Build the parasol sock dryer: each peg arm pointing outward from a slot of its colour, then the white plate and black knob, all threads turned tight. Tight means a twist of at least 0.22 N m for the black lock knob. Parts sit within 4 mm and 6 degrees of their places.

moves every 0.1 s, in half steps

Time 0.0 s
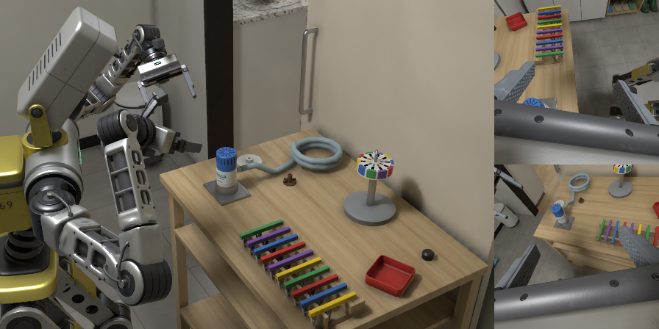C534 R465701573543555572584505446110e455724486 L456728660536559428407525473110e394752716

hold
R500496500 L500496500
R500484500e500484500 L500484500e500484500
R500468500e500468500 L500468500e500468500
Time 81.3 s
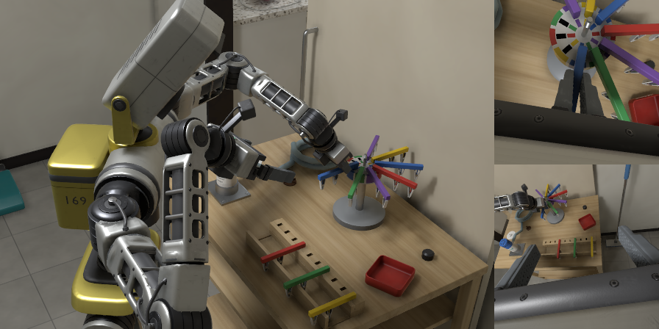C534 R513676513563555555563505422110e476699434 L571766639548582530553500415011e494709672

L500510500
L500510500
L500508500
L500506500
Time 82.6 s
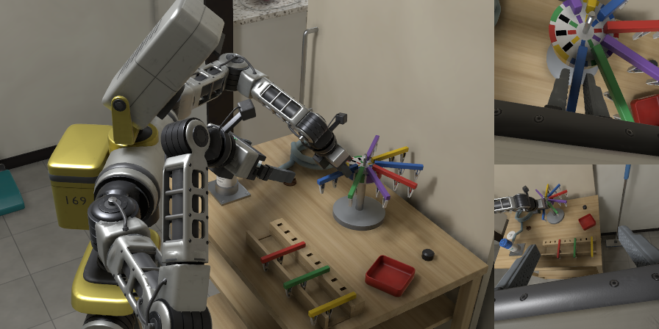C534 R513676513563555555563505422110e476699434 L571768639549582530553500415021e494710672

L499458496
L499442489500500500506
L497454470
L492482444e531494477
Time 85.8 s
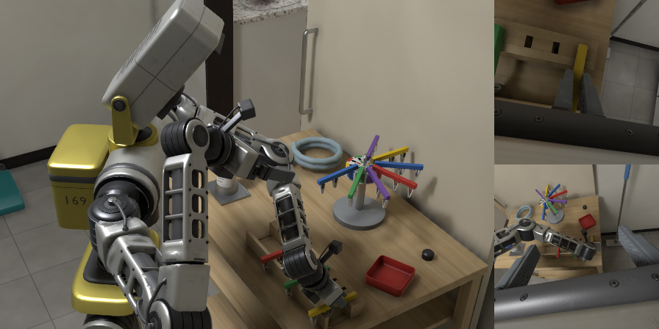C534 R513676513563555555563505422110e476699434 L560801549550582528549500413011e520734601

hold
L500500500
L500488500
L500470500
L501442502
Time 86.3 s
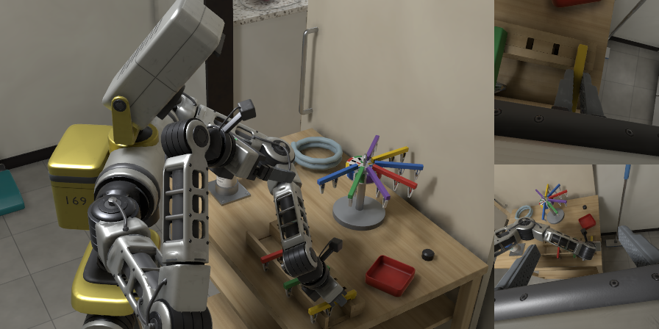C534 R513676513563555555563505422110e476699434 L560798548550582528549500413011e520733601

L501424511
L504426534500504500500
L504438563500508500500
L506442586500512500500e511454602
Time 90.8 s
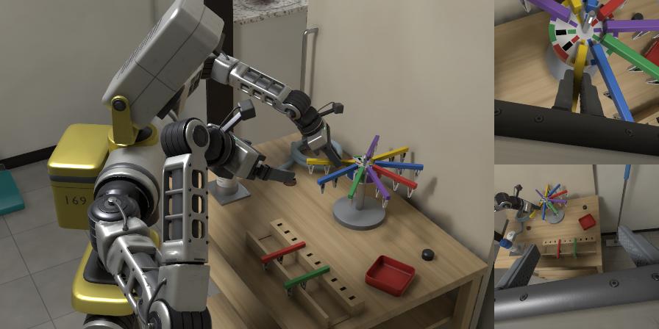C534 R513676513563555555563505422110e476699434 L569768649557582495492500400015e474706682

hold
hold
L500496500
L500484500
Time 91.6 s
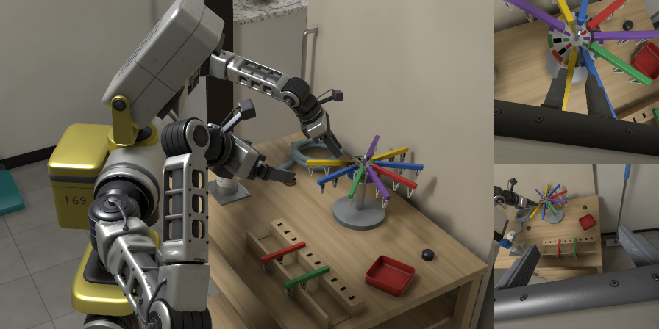C534 R513676513563555555563505422110e476699434 L567756645558582497495500400027e472705682

L455478435502480501500
L446500416500476500500
L439518408499474502500e548502484
L439538410499472502500e564508475
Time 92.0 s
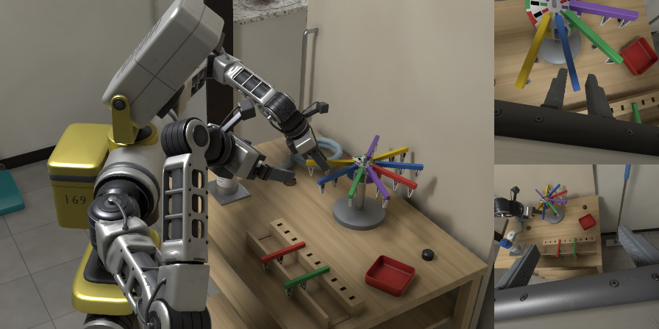C534 R513676513563555555563505422110e476699433 L555757627557582508513501401027e478705680

L442554415500472500500e578520462
L444568421500472500500e585534450
L447576424498472499500
L451582427498474499500
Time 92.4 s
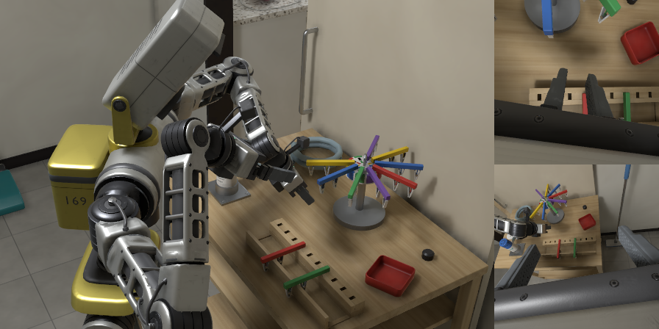C534 R513676513563555555563505422110e476699434 L543773609554582519533500406027e496712670

L454582432499476502500
L456576439499478502500
L464564449500482500500
L474544464500488500500e523536450
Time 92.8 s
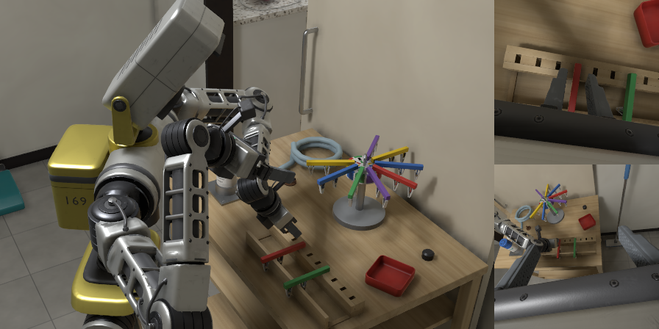C534 R513676513563555555563505422110e476699434 L534788597550582527547501412027e509726654

L485526479498492499500e516510469
hold
L499502498
L500500500
hold
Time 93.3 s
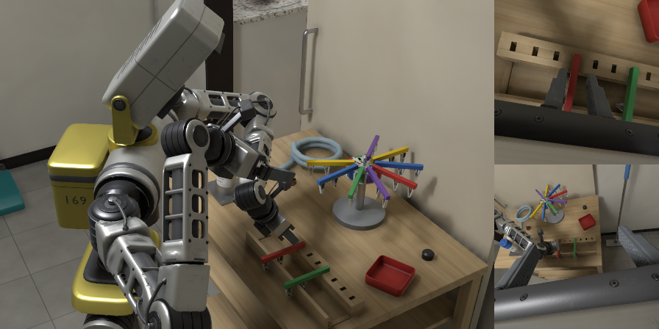C534 R513676513563555555563505422110e476699433 L533790595550582528549500413027e511728650

L500504500
L499514502
L499528502
L499542502
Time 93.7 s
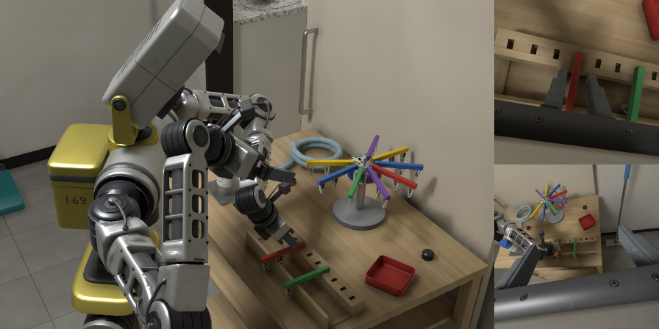C534 R513676513563555555563505422110e476699433 L533794596550582528549500413027e510729650

L500546500
L500536500
L498522499502500501473
L500508500
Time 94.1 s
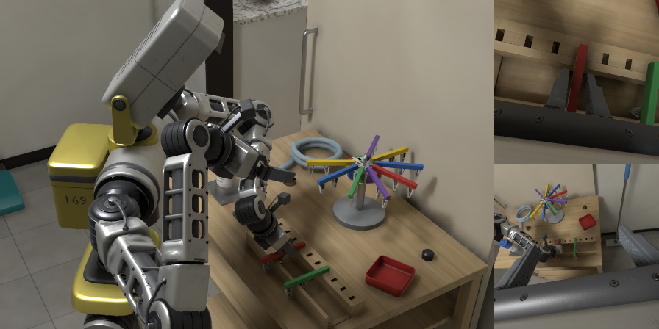C534 R513676513563555555563505422110e476699433 L533801595550582529549501413011e509733648

L500502500
hold
L500496500
L500484500
L502464501
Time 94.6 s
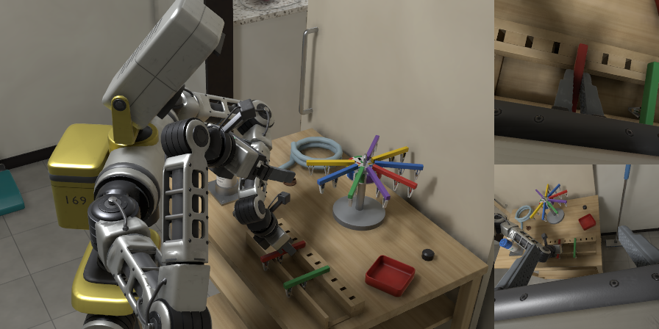C534 R513676513563555555563505422110e476699433 L533800595550582529549501413011e510733648

L502438501e511466513
L504420507500506500500
L512414518500522500500
L522412533500536500500
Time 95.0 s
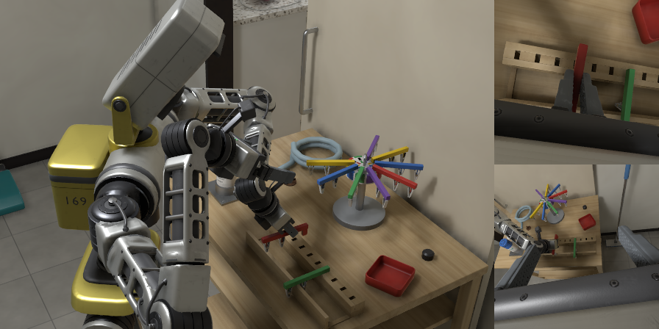C534 R513676513563555555563505422110e476699434 L534784597552582525542500409011e509723654

L530406543499548502500
L534402550499556502500
L537404557500558500500
L539414564501558498500
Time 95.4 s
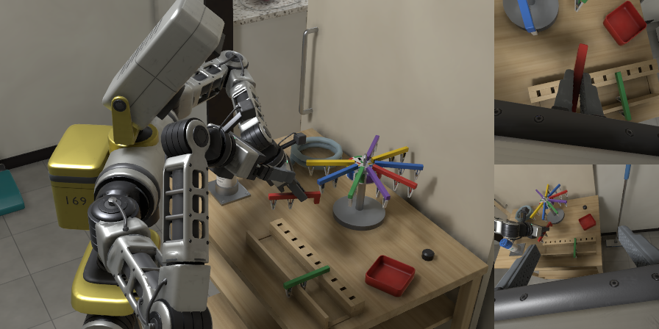C534 R513676513563555555563505422110e476699434 L541763608556583503504500400011e490707675

L544432576500554500500
L550448585500548500500
L554468593501544498500
L557484600501540498500
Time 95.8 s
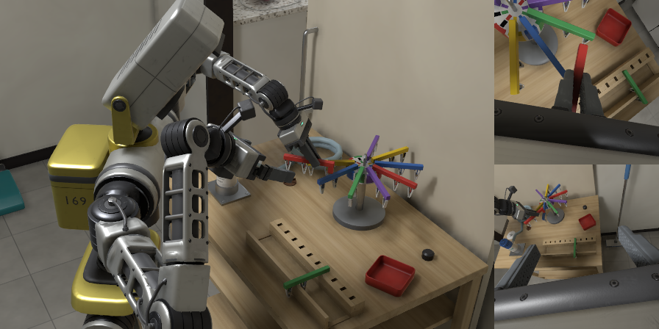C534 R513676513563555555563505422110e476699434 L552751626554582482468500405011e467703684

L556498603502536501500
L556504601502534501500
L555508599501532498500
L552512592501528498500
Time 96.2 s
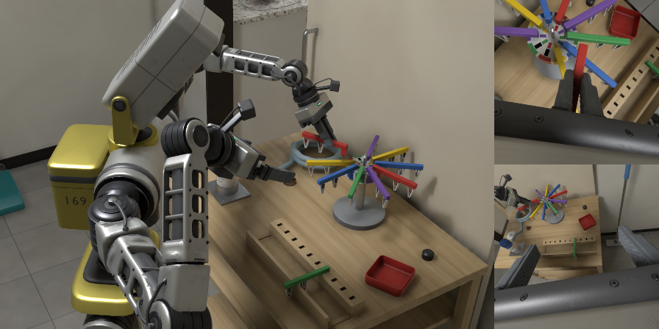C534 R513676513563555555563505422110e476699434 L564751649548582469445500416011e467703684

L546526568502522499500
L539540539502516501500e547502487
L527542515502508501500e536502491
L515532500e520502495
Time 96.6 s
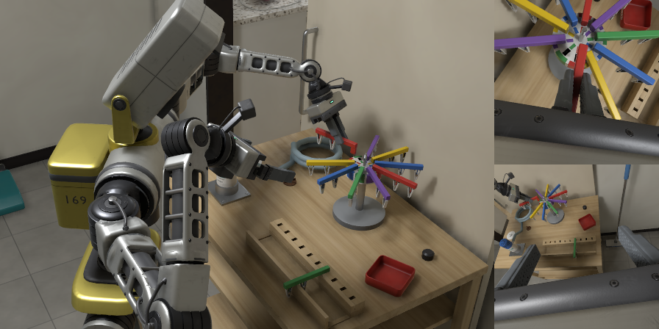C534 R513676513563555555563505422110e476699433 L572759659544582463436500424011e476704681

L505516497e511500499
L502504499
hold
hold
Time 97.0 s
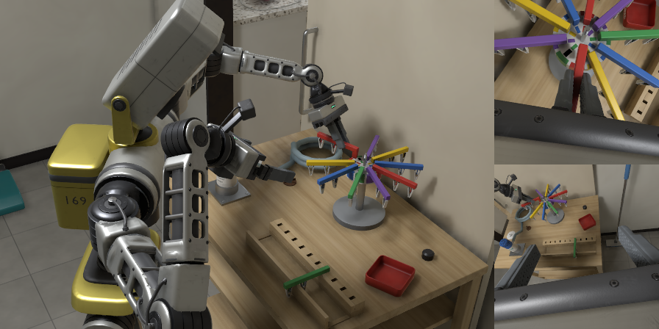C534 R513676513563555555563505422110e476699434 L573761659544582464436501423011e477704681

hold
L498506499498502499500
L498510499
L498510499
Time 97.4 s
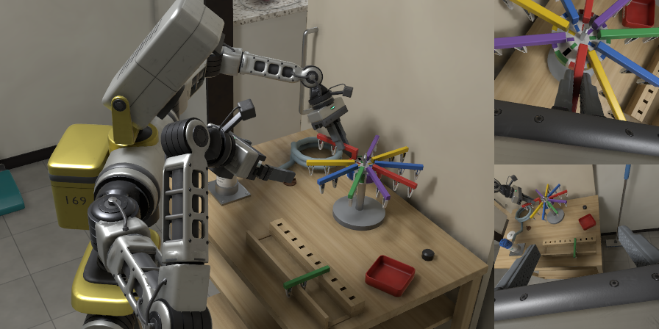C534 R513676513563555555563505422110e476699434 L573762659544582463435500424011e477704681

L500512500
L500512500
L500510500
L500510500
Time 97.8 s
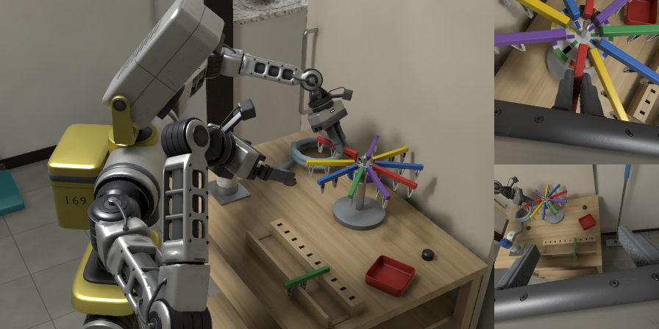C534 R513676513563555555563505422110e476699434 L573764659544582463435500424011e478705681

L500512500
L500512500
L500512500
L500510500
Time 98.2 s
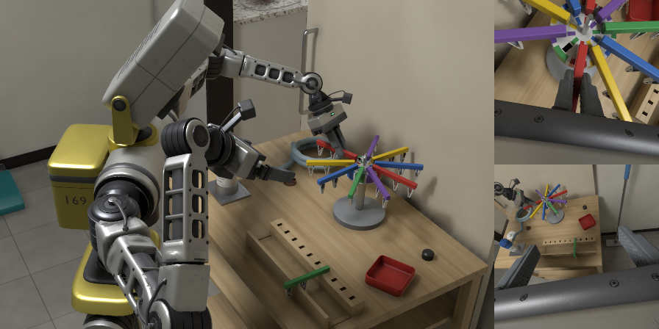C534 R513676513563555555563505422110e476699434 L573767658544582463435500424011e478705680

L500508500
L500506500
L500506500
hold
